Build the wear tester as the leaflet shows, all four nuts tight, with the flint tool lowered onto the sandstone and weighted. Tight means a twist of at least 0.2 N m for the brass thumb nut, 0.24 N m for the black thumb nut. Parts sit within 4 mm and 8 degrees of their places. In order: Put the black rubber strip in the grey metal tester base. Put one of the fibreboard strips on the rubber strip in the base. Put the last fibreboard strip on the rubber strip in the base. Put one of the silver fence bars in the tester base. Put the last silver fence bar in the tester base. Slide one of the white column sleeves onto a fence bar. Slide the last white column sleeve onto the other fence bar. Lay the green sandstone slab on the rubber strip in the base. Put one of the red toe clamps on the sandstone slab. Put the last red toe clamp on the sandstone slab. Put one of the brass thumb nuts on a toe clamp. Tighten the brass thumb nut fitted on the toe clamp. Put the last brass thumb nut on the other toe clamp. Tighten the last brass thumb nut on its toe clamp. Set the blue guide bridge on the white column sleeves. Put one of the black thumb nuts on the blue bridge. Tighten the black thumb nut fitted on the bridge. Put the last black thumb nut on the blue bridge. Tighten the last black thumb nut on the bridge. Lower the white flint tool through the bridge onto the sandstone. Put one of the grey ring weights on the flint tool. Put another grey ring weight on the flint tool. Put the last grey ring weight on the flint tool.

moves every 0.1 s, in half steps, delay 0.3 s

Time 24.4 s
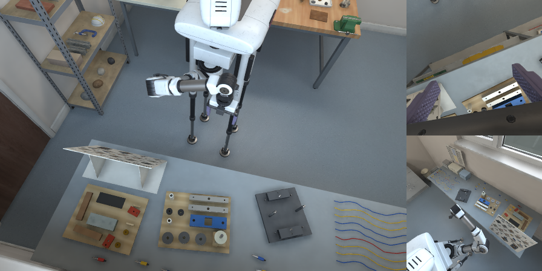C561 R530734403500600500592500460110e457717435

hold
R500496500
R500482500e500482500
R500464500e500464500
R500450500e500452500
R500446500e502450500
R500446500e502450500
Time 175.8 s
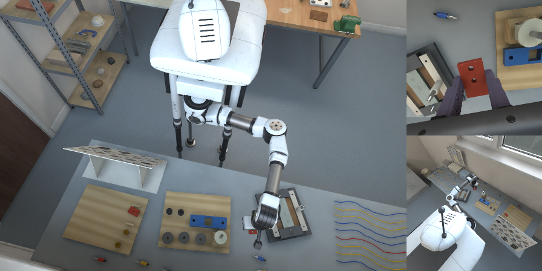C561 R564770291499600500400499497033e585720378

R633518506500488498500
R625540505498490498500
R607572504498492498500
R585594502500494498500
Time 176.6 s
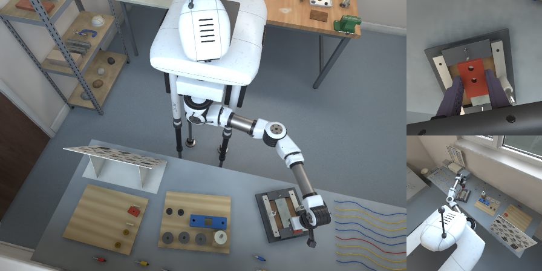C561 R614786293499600500401499483033e587729380

R498522498
hold
R500500500
hold
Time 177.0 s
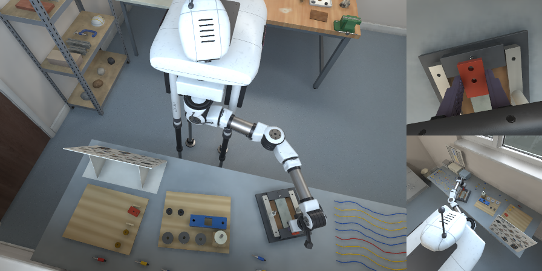C561 R615799293500600500402500483033e587736379

hold
R500502500500498502500
R500504502
R500508502
R500510500
R500512500
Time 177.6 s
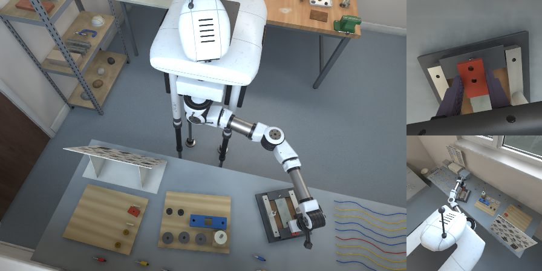C561 R615800293499600500402499482033e587737379

R498512500
R500512500
R500512500
R500512500
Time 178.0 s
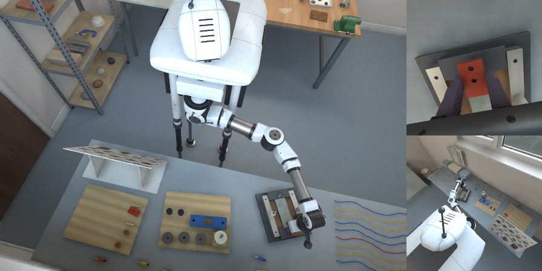C561 R615801293499600500402499482033e587738379

R500512500
R500512500
R500512500
R500510500
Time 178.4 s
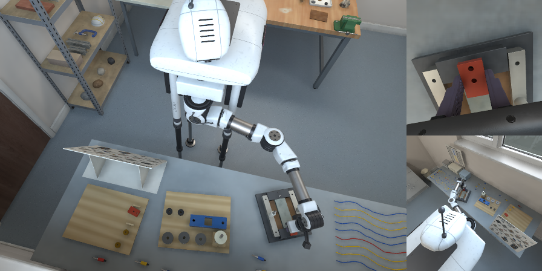C561 R615804293499600500402499482033e587739379

R500510500
R500510500
R500510500
R500506500
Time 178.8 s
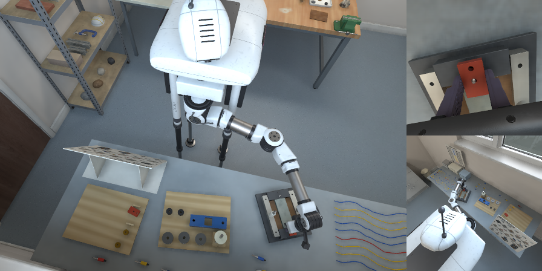C561 R615807293499600500402499482033e587741379

hold
hold
R500502500500500500535
hold
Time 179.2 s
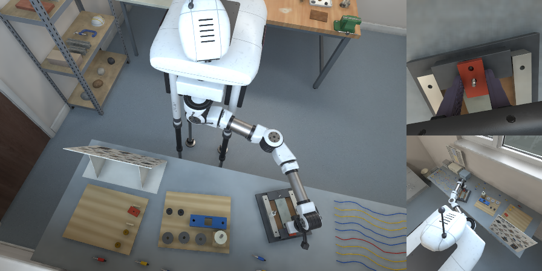C561 R615808293499600499402499482033e587741379

hold
hold
hold
hold
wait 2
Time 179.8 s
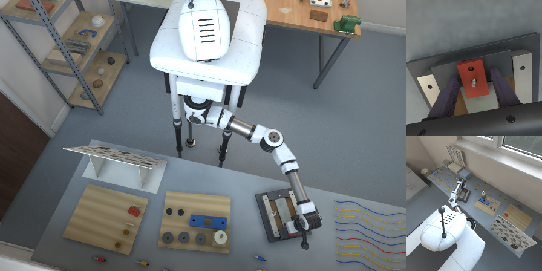C561 R615809293499600500402499482056e587742379

R496486499
R490462500
R465444504500504500500
R429442510500508500500e514478535
R394456515500510500504e515484541
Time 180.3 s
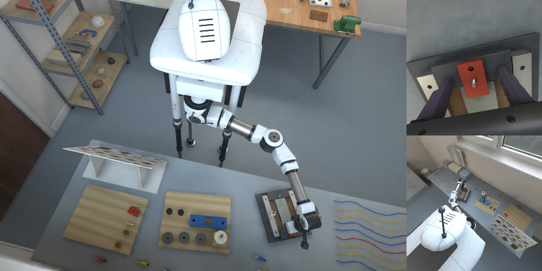C561 R615808293499600500402499482068e587741379

R376476516500512500500e512488535
R366492516500514500500
R364502516500514502500
R364508516502512502500
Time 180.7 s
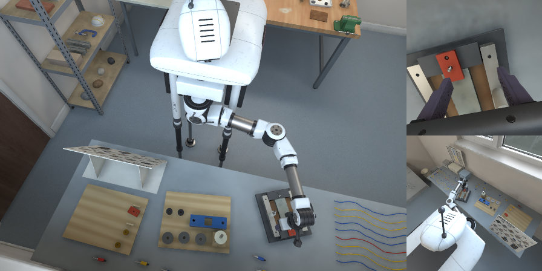C561 R602797295500600499401499486068e590736385

R364508516502512502500
R362508515502514502500
R361510517502514500500
R363510518500514500500
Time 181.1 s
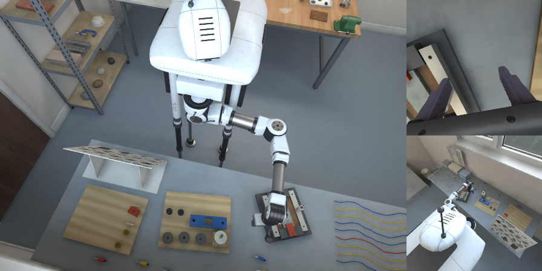C561 R574796298500600499400500496072e591735388

R364508516500514502500
R366508516500512502500
R366508516502512500500
R364508516500514500500
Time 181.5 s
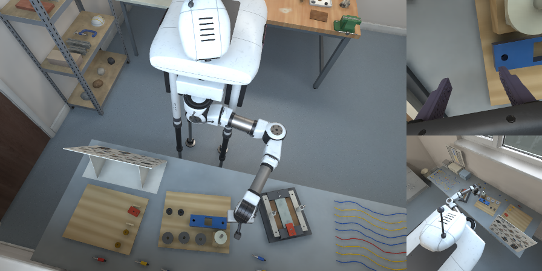C561 R546798302500600500400500506072e589735382

R364508516500514502500e455512428
R366508516500514502500e444514422
R366508516502514500500e437514418
R366506516500514500500
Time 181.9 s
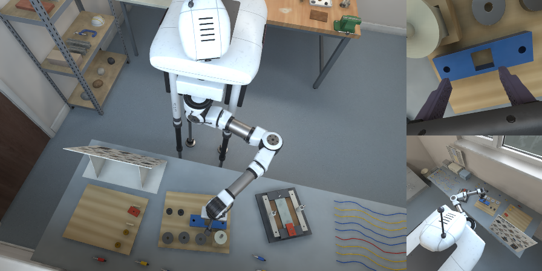C561 R518799305500600500401500515072e582735370

R365508518500512502500
R365506518500512502500
R366508516500514500500
R364508516500514500500
